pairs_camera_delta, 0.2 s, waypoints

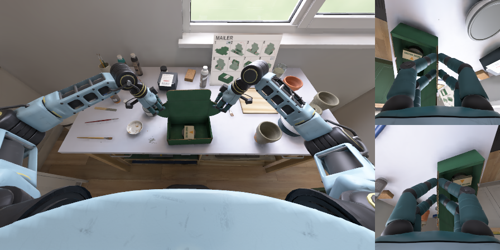R 149 -90 605, -33 38 86, -30 83 -48, 0, tips 19 -6 131, 19 8 131, -19 8 131, -19 -6 130. L -134 -79 597, 32 35 88, -41 -79 46, 0, tips 18 6 131, 19 -7 131, -19 -7 131, -19 6 130. Base. Head 1 60. Camera 1394, 0 -50 -86

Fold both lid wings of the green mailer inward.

R: position x=-5 y=+9 z=-6 rotation rx=-0.6 ry=+8.9 rz=+13.3 thumb thumb_x=+0 thumb_y=+12 thumb_z=-6 index index_x=+0 index_y=-18 index_z=-9 middle middle_x=+0 middle_y=-20 middle_z=-10 ring ring_x=+0 ring_y=+17 ring_z=-9 | L: position x=+6 y=+8 z=-5 rotation rx=-0.6 ry=-8.2 rz=-13.1 thumb thumb_x=+0 thumb_y=-13 thumb_z=-6 index index_x=+0 index_y=+18 index_z=-10 middle middle_x=+0 middle_y=+18 middle_z=-10 ring ring_x=+0 ring_y=-17 ring_z=-9 | base forward=+0 left=+0 turn_left=+0.0
